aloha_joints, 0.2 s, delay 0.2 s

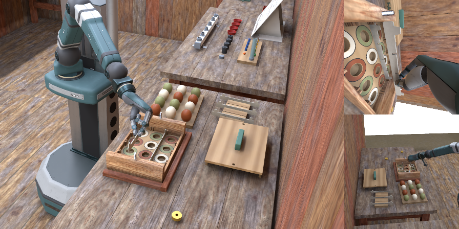R joints -61 29 90 -2 -53, 426 617 104, 69 24 -69, -19 97 15, 0, tips 16 41 124, 17 54 125, 6 45 63. Torso joints 469. Base. Camera 1328 1178 858, -76 -37 -54, -47 88 6
[-1.060, 0.505, 1.578, -0.040, -0.926, 0.00, 0.016, 0.041, 0.124, 0.017, 0.054, 0.125, 0.006, 0.045, 0.063, 0.469, 0.000, 0.000, 0.000]

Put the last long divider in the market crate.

[-1.064, 0.517, 1.598, -0.085, -0.925, 0.00, 0.017, 0.050, 0.121, 0.018, 0.044, 0.121, 0.006, 0.045, 0.063, 0.469, 0.000, 0.000, 0.000]
